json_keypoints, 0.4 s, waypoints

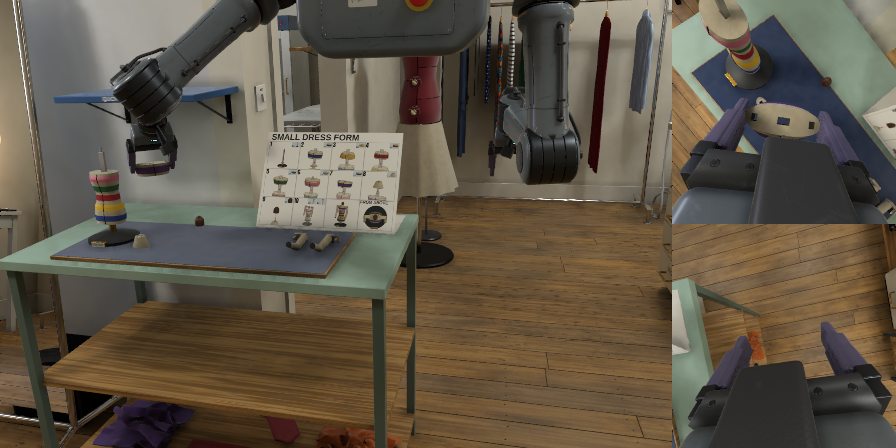R 429 -220 997, 50 0 -87, 0 -100 0, 94. L 193 681 1038, 41 40 -82, 69 -73 -1, 90. Base. Camera -1108 -213 1327, 91 28 -30, 28 -96 -4
{"right": {"points": [369.1, -219.4, 1100.7, 428.8, -162.5, 996.6, 428.9, -276.5, 996.8]}, "left": {"points": [143.2, 633.7, 1136.3, 230.5, 641.4, 1037.6, 155.2, 721.2, 1038.3]}, "base": [0.0, 0.0, 0.000]}

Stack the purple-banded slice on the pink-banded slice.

{"right": {"points": [369.0, -219.4, 1100.5, 428.7, -162.7, 996.4, 428.8, -276.7, 996.6]}, "left": {"points": [147.7, 777.2, 1235.2, 227.0, 747.6, 1136.4, 199.8, 844.2, 1136.6]}, "base": [-0.1, 0.0, 0.000]}
